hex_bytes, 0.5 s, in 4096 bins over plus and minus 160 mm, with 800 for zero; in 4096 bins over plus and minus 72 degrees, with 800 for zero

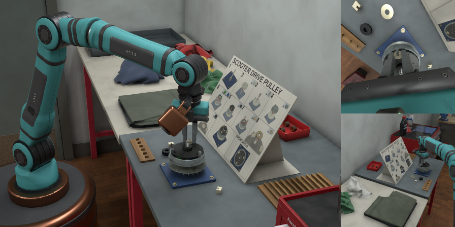R 53 683 1295, 0 100 0, 98 0 -18, 17. Base. Camera 786, 0 42 91, 100 1 0

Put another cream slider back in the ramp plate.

7FE7FA800800800800B54800800800
